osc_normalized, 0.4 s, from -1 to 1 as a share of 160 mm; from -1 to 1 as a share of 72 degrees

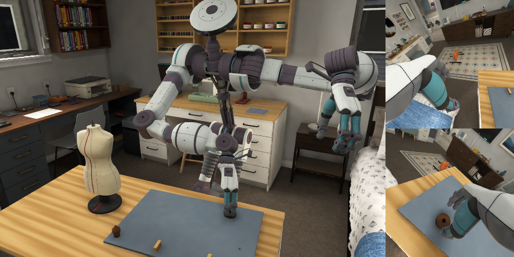R 505 362 61, 1 0 -100, 87 50 1, 69, tips 22 14 153, 33 103 155, 9 103 154. L 503 688 431, 17 -17 -97, -73 -69 -1, 76, tips 21 -10 154, 30 -106 155, 6 -106 155. Camera 1344 821 754, -74 -57 -35, -60 80 -2

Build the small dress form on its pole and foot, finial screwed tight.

[-0.009, 0.007, -0.036, 0.000, 0.000, 0.000, -0.15, 0.000, 0.000, 0.000, 0.000, 0.000, 0.000, 0.000, 0.000, 0.000, 0.000, 0.000, 0.000, 0.000, 0.000, 0.000, -0.28, 0.000, 0.000, 0.000, 0.000, 0.000, 0.000, 0.000, 0.000, 0.000]
